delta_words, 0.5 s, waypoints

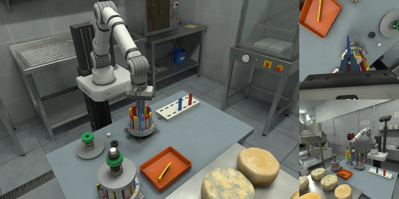R -60 565 788, -1 100 3, -99 -1 16, 7. Base. Camera 777, -2 54 84, 100 4 0

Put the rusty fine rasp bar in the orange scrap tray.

R right 80 down 74 near 106 tipnear 28 cw 15 tipleft 9 close 7 B500500500
